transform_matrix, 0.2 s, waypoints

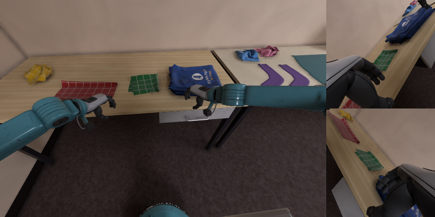R 559 -184 902, 24 11 -96, 87 40 27, 44, tips 15 17 124, 21 76 125, 4 76 125. L 539 197 902, 24 -11 -96, -88 40 -26, 43, tips 15 -18 124, 21 -76 126, 4 -76 125. Base. Head -6 49. Camera 158 -8 1330, 66 -7 -75, -10 -99 0
right matrix: -0.419 0.875 0.243 0.559 0.908 0.404 0.112 -0.184 0.000 0.268 -0.963 0.902; gripper: 0.044; thumb: 0.015 0.017 0.124; index: 0.021 0.076 0.125; middle: 0.004 0.076 0.125
left matrix: -0.420 -0.876 0.238 0.539 -0.908 0.404 -0.113 0.197 0.003 -0.263 -0.965 0.902; gripper: 0.043; thumb: 0.015 -0.018 0.124; index: 0.021 -0.076 0.126; middle: 0.004 -0.076 0.125
base: 0.000 0.000 0.000
head: -0.100 0.849

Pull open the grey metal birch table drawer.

right matrix: -0.373 0.873 0.316 0.549 0.928 0.354 0.117 -0.194 -0.010 0.337 -0.941 0.885; gripper: 0.042; thumb: 0.015 0.020 0.124; index: 0.021 0.075 0.125; middle: 0.004 0.075 0.125
left matrix: -0.420 -0.876 0.238 0.539 -0.908 0.404 -0.113 0.198 0.003 -0.263 -0.965 0.902; middle: 0.004 -0.075 0.125
